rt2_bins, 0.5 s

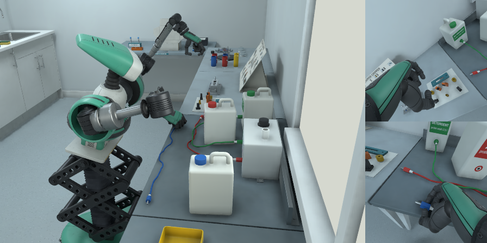R 360 180 848, 1 46 -89, 99 -10 -4, 6, tips 18 31 107, 18 61 109, 6 44 74, -10 40 66, -22 39 60. L 419 438 1149, 0 0 -100, -100 -1 0, 18, tips 17 -24 106, 17 -70 108, 6 -44 74, -10 -40 66, -21 -39 59. Base. Camera 675 -1400 1600, -16 90 -41, 99 17 -2

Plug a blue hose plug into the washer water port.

0 128 128 142 128 128 128 255 130 148 117 131 112 117 128 129 123 128 128 124 129 128 124 128 128 128 128 128 128 206 128 128 128 128 128 128 128 128 128 128 128 128 128 128 128 128 128 128
